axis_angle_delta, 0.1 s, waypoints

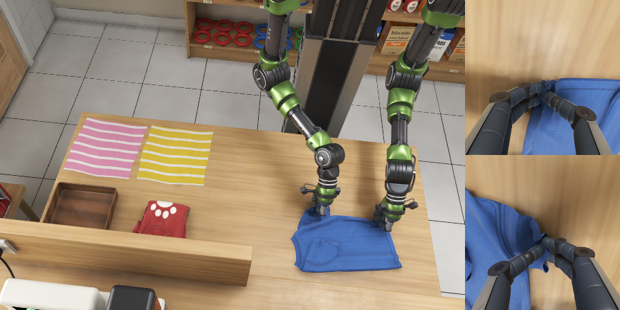R 404 -6 18, -1 0 -100, -99 -15 1, 0, tips 0 -5 141, 12 7 144, -12 6 144. L 432 213 15, -1 0 -100, 99 15 -1, 0, tips 0 5 141, 12 -8 144, -12 -8 145. Base. Camera 1120 -280 1356, -56 -3 -83, -11 99 4

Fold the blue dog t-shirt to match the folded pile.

right position: 0.0 -0.1 1.1; rotation: 0.35 -0.62 -0.70 0.2; thumb: 0.0 1.1 -0.5; index: 0.0 -1.2 -0.5; middle: 0.0 -0.9 -0.4
left position: 0.0 0.1 0.4; rotation: -0.25 0.97 0.02 0.8; thumb: 0.0 -1.2 -0.6; index: 0.0 1.1 -0.5; middle: 0.0 1.2 -0.5
base: 0.0 0.0 0.0
